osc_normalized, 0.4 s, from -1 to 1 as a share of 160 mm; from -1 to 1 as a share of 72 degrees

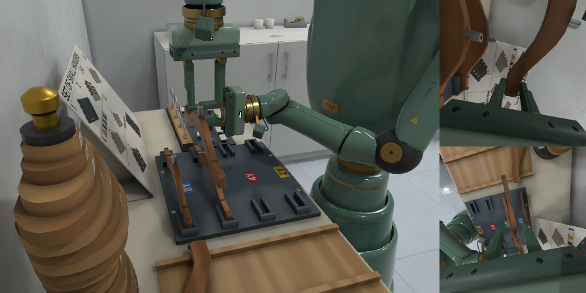R 520 59 264, 0 0 -100, 98 -18 0, 40. L 484 -92 159, 98 -18 0, 0 1 100, 29. Base. Camera 759 594 487, -39 -78 -49, -89 45 0

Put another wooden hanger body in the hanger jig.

[0.000, 0.000, 0.000, 0.000, 0.000, 0.000, 0.28, -0.004, -0.018, 0.001, 0.002, -0.005, 0.001, 0.63, 0.000, 0.000, 0.000]
